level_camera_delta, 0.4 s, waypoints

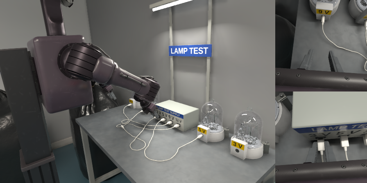R 87 485 1127, 46 83 31, 57 -1 -82, 17. L -220 398 1342, 37 89 25, 57 -1 -82, 38. Base. Camera 1329, -2 26 96, 100 7 0

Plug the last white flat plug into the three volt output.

R517496511498500503484 L501501501500500500500 B500500500
